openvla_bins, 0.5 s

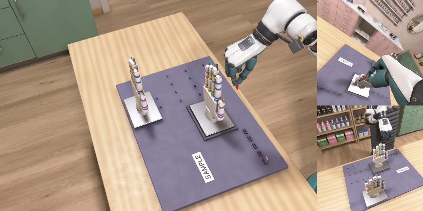R 225 -70 918, 3 67 74, -97 19 -13, 0, tips 14 40 124, 17 52 125, 6 45 64, -10 42 57, -22 41 51. Base. Camera 1783, -9 -64 -76

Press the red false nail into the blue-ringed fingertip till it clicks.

97 97 132 126 129 133 0 130 128 128 128 128 128 128 128 128 128 128 128 128 129 127 128 128 128
